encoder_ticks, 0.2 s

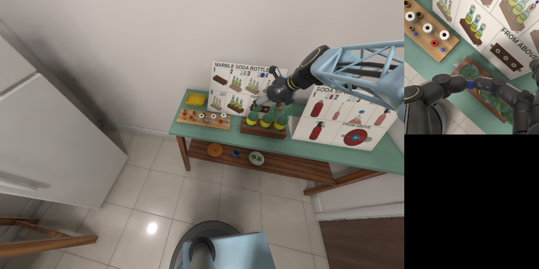R joints -64 24 3 90 24 47 32, 298 744 217, -15 44 -89, 93 35 2, 9, tips 0 -19 158, 30 100 173, 0 14 160, -30 100 173. Torso joints 335. Base. Head 83 55. Camera -52 275 675, 7 56 -82, 99 -12 0
1324,2323,2082,3075,2318,2583,2407,9,0,-19,158,30,100,173,0,14,160,-30,100,173,335,0,0,2048,2996,2679

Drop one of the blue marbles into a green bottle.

1316,2334,2083,3062,2314,2580,2418,0,0,-17,157,30,100,173,0,9,158,-30,100,173,335,0,0,2048,2995,2679
